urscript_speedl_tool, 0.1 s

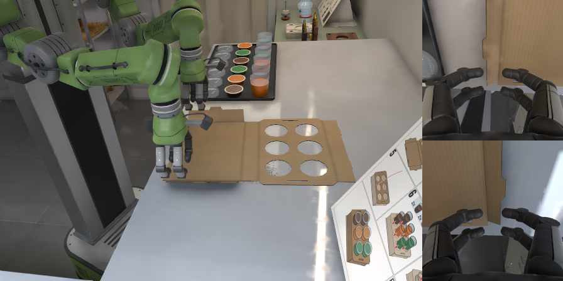R -122 495 620, 0 100 0, -12 0 -99, 29, tips 18 -22 130, 18 23 131, -18 22 131, -18 -22 131. L -86 494 907, 0 100 0, -12 0 -99, 28, tips 18 22 131, 18 -22 131, -18 -22 131, -18 22 131. Base. Camera 545, -5 56 82, 100 9 0

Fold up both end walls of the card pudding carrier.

speedl(in_tool([0.000, 0.012, 0.065, 0.12, -0.03, 0.00]), a=5) # right
rq_move(197) # right
set_thumb([0.000, 0.000, 0.000]) # right
set_index([0.000, 0.000, 0.000]) # right
set_middle([0.000, 0.000, 0.000]) # right
set_ring([0.000, 0.000, 0.000]) # right
speedl(in_tool([-0.004, -0.016, 0.052, 0.08, 0.04, 0.00]), a=5) # left
rq_move(198) # left
set_thumb([0.000, 0.000, 0.000]) # left
set_index([0.000, 0.000, 0.000]) # left
set_middle([0.000, 0.000, 0.000]) # left
set_ring([0.000, 0.000, 0.000]) # left
set_base([0.000, 0.000, 0.00])
